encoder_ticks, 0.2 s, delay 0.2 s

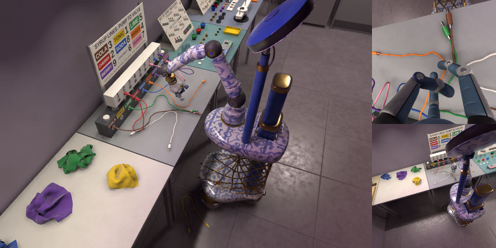R joints 4 23 13 107 -17 71 -36, 418 -11 943, -30 -24 -92, 54 76 -37, 26, tips 0 29 102, 15 9 147, -15 8 147. Torso joints 497. Base. Camera -143 1226 2169, 27 -62 -74, -92 -39 -1
2096,2313,2197,3263,1852,2861,1638,26,0,29,102,15,9,147,-15,8,147,497,0,0,2048

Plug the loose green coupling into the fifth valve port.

2090,2208,2157,3434,1991,2747,1950,26,0,29,102,15,9,147,-15,8,147,497,0,0,2048
